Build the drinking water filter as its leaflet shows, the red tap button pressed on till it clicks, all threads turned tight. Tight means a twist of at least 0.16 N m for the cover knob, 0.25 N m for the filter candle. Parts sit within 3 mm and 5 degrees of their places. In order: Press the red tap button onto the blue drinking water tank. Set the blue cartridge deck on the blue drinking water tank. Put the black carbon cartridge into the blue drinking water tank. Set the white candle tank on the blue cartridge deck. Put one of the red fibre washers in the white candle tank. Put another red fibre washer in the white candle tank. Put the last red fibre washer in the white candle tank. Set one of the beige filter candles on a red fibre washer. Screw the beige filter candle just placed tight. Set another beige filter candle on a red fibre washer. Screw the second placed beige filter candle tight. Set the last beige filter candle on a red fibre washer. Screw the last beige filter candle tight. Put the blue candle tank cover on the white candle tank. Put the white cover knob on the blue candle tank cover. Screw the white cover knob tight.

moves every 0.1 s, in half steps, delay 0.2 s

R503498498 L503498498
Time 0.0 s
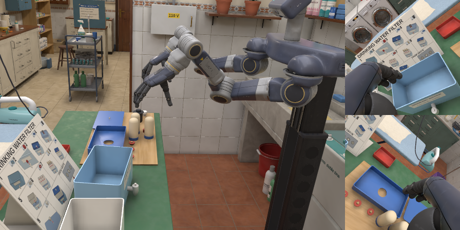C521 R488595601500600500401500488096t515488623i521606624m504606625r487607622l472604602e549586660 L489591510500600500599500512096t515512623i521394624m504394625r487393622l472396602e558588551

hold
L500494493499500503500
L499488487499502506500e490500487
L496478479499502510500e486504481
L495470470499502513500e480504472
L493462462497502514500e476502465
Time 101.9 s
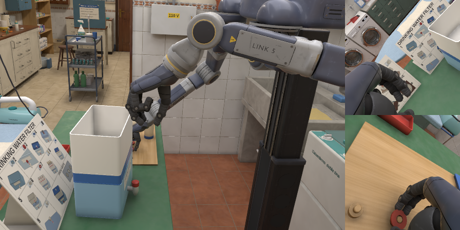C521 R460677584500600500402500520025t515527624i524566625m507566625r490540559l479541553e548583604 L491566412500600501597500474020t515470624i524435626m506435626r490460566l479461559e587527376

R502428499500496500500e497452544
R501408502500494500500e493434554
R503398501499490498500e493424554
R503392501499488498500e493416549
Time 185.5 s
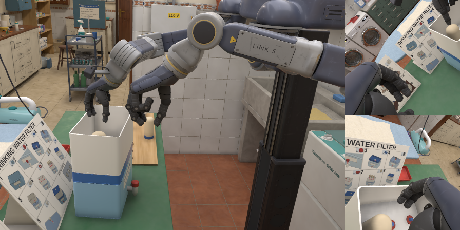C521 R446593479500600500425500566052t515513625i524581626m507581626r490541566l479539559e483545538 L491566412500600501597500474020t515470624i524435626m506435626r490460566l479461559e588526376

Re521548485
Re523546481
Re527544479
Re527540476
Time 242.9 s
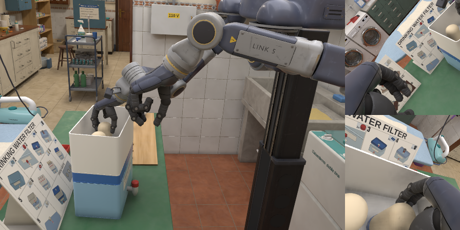C521 R447614499500600500411500546042t512518624i525574625m506575625r490543556l478542551e506585555 L491566412500600501597500474020t515470624i524435626m506435626r490460566l479461559e588526376

R504482502t501497500i500504500m500504500
R505470508500498500500t502495500i499505500m500504500r500498502l500499501
R507460519500494500500t502497500i499503500m500502500r500498506l501498505
R515454540500488500500t502499500i499501500r500500505l500499503e500498533
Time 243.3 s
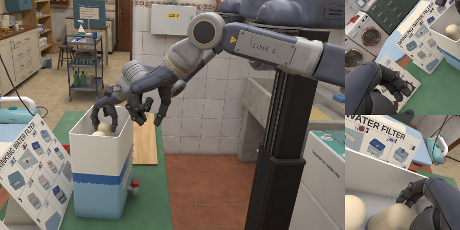C521 R447612500500600500412500547048t512515624i525578626m507579625r490543556l478542551e505585554 L491566412500600501597500474020t515470624i524435626m506435626r490460566l479461559e588526376

R524452558500480500500t502501500r500500503l501499505e511504552
R532454574500476500500r500500502l501499504e526510564
R536454584500472500500r500500502
R536454588502470499500r500500502l500500502
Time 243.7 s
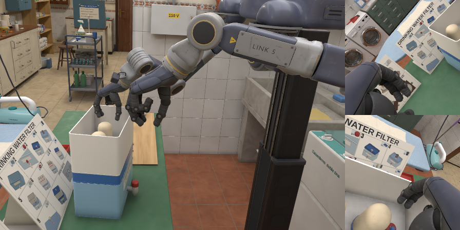C521 R450602507500600500408500538054t514512624i524581626m507581625r490541561l478540555e506585562 L490566412500600501597500474020t515470624i524435626m506435626r490460566l479461559e588526376

R535454587502470499500r500500502
R535456587500470500500r500500502l500500501
R535454587500470500500e542502556
R535454587501470497500r500499501e537494555
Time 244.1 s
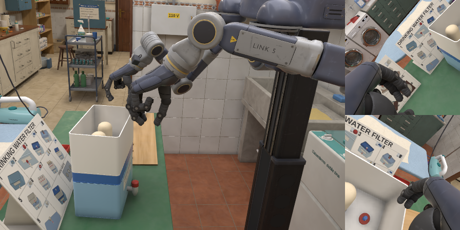C521 R456593524499600500402499520053t515513624i524581626m507581625r490541564l479540559e515588576 L491566412500600501597500474020t515470624i524435626m506435626r490460566l479461559e588526376

R535454589501470497500r500499501
R535454589500472500500
R535454587500472500500e535480556
R535454587502470499500e540460579
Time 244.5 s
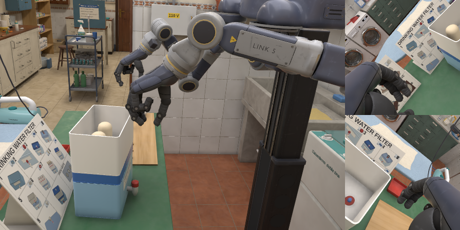C521 R464582545500600500400500494053t515513624i524581626m507581625r490540566l478539559e525588587 L491566412500600501597500474020t515470624i524435626m506435626r490460566l479461559e587526376

R535454587502470499500e551446589
R532458581499472498500e559440583
R530462571499476498500e562440572
R523472552500482500500e550452549
